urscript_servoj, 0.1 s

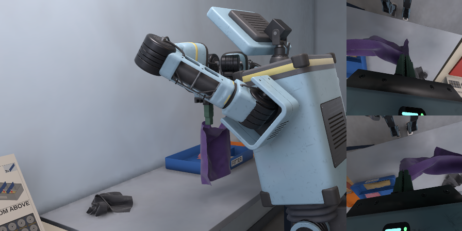R joints 117 19 -76 126 -68 96 -71, 256 -36 314, -1 0 -100, -1 100 0, 2. L joints 143 40 -99 136 -57 80 -89, 256 136 319, 0 0 -100, 1 100 0, 2. Torso joints 496. Base. Camera -464 1267 534, 61 -78 -14, -79 -61 -5
servoj([2.0461, 0.3261, -1.3265, 2.1954, -1.1783, 1.6826, -1.2308]) # right
rq_move(250) # right
servoj([2.4928, 0.6971, -1.7366, 2.3790, -0.9892, 1.4038, -1.5591]) # left
rq_move(250) # left
set_torso([0.496])
set_base([0.000, 0.000, 0.0000])

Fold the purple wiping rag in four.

servoj([2.0429, 0.3266, -1.3291, 2.1962, -1.1828, 1.6816, -1.2328]) # right
rq_move(255) # right
servoj([2.4889, 0.6966, -1.7390, 2.3821, -0.9953, 1.4007, -1.5576]) # left
rq_move(255) # left
